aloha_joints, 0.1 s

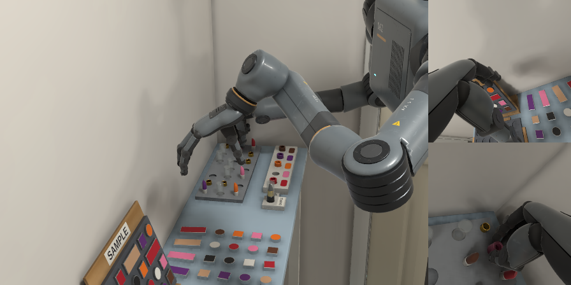R joints -16 30 5 98 -3 -68 70, 403 -550 26, 0 1 -100, 41 -91 -1, 16, tips 17 30 124, 25 61 125, 6 63 124, -13 40 66. L joints 49 54 -58 131 34 -90 79, 514 75 274, 0 0 -100, -100 0 0, 96, tips 17 13 122, 29 -106 123, 6 -107 125, -18 -107 121. Torso joints 823. Base. Camera 552 1168 821, -4 -91 -42, -100 6 -4
[0.851, 0.944, -1.009, 2.293, 0.589, -1.568, 1.380, 1.00, 0.017, 0.013, 0.122, 0.029, -0.106, 0.123, 0.006, -0.107, 0.125, -0.018, -0.107, 0.121, -0.285, 0.521, 0.083, 1.712, -0.057, -1.190, 1.216, 0.16, 0.017, 0.030, 0.124, 0.025, 0.061, 0.125, 0.006, 0.063, 0.124, -0.013, 0.040, 0.066, 0.823, 0.000, 0.000, 0.000]

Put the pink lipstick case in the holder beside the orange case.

[0.850, 0.945, -1.009, 2.294, 0.589, -1.568, 1.380, 1.00, 0.017, 0.013, 0.122, 0.029, -0.106, 0.123, 0.006, -0.107, 0.125, -0.018, -0.107, 0.121, -0.292, 0.523, 0.090, 1.739, -0.051, -1.210, 1.210, 0.00, 0.018, 0.042, 0.121, 0.025, 0.059, 0.125, 0.006, 0.059, 0.123, -0.013, 0.040, 0.063, 0.823, 0.000, 0.000, 0.000]
